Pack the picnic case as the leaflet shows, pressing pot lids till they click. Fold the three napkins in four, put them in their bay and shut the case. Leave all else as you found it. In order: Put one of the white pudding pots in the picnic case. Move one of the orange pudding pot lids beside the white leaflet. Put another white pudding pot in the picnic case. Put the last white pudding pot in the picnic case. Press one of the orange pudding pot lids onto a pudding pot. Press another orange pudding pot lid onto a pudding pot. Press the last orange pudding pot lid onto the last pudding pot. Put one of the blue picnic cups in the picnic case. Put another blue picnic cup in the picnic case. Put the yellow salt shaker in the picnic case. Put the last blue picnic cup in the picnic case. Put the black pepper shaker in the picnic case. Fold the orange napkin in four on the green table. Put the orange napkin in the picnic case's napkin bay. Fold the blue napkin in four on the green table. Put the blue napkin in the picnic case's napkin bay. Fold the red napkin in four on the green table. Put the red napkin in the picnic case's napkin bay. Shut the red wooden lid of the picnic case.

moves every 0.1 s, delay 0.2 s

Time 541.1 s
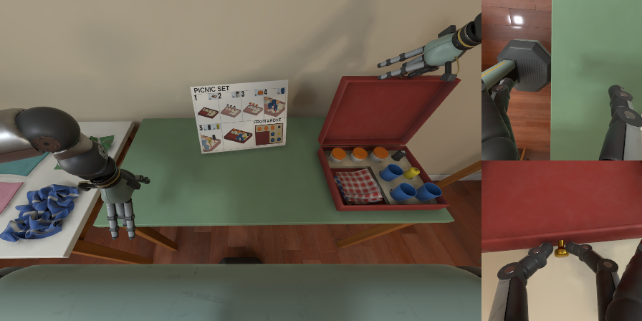C555 R644578394498586551400498498014t500479647i523603629m500511645r477599632e627525284 L421630300500600500500500600126t500576644i523397629m500426646r477397629e362540262 E500554

R499496481502500500500m500499500
R499497481
R500498481501500501500
R500498483501500501500
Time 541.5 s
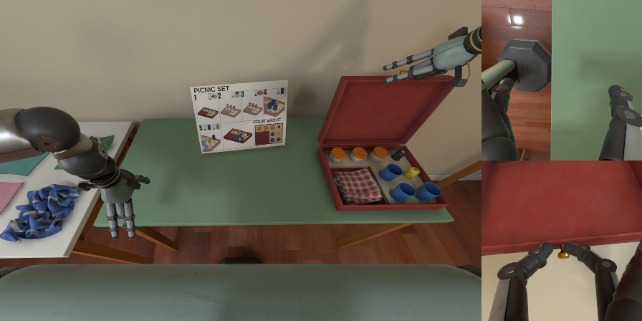C555 R644576386498585553400498499013t500479647i523603629m500509645r477599632e634528274 L421629300500600500500500600126t500576644i523397629m500426646r477397629e361540262 E500554

R500498486501500500500
hold
hold
R499499499
